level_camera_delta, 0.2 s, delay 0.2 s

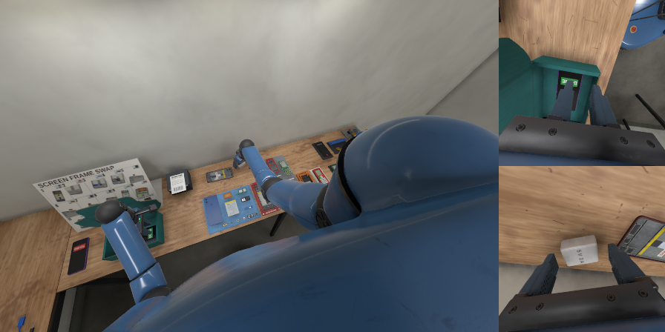R -55 865 597, -19 96 22, -74 0 -67, 81. L -443 749 170, 0 100 0, 33 0 -94, 29. Base. Camera 898, 0 83 55, 100 0 0

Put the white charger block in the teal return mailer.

R500515500500500500500 L500500500
